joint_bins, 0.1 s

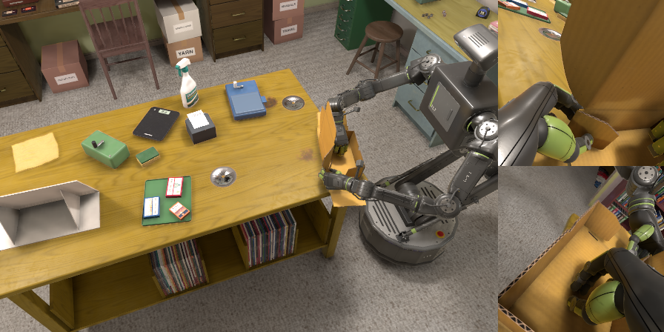R joints 47 26 -41 89 76 -85 -47, 481 -79 777, 1 0 -100, 1 100 0, 7, tips 18 36 124, 23 57 125, 7 59 125, -9 41 65, -21 40 58. L joints 51 35 -63 79 102 -28 23, 579 35 795, -12 -85 -51, -99 15 -1, 14, tips 14 -32 124, 23 -61 125, 6 -61 126, -10 -41 64, -22 -39 58. Torso joints 312. Base. Camera 1103 1046 2125, -11 -64 -76, -98 20 -3

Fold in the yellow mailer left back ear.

129 127 127 125 130 126 123 25 128 128 128 128 128 128 128 128 128 128 128 128 128 128 128 131 134 118 136 118 139 146 33 128 128 128 128 128 128 128 128 128 128 128 128 128 128 128 128 128 128 128
